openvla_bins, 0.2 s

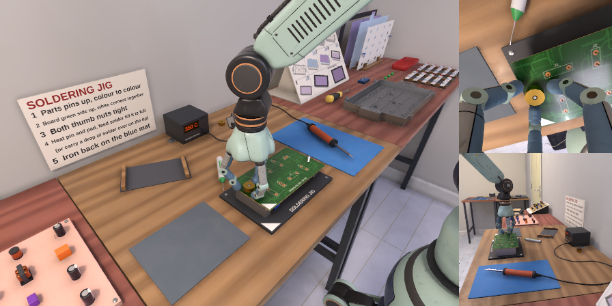R 44 72 591, 3 83 56, 99 3 -10, 36, tips 0 -26 146, 23 12 147, -22 12 146. Base. Camera 1269, -2 -83 -56

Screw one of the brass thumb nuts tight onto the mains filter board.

127 122 124 128 128 128 65 128 128 128 128 128 128 128 128 128 128 128 128
